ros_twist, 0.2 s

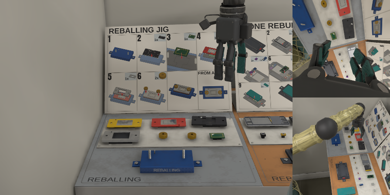R 794 -109 185, -1 -1 -100, 69 -72 0, 68. Camera -69 269 487, 91 -15 -37, -18 -98 -4

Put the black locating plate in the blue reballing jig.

twist: {linear: {x: 0.137, y: 0.076, z: -0.184}, angular: {x: 0.00, y: 0.00, z: 1.00}}
gripper: {position: 0.068}
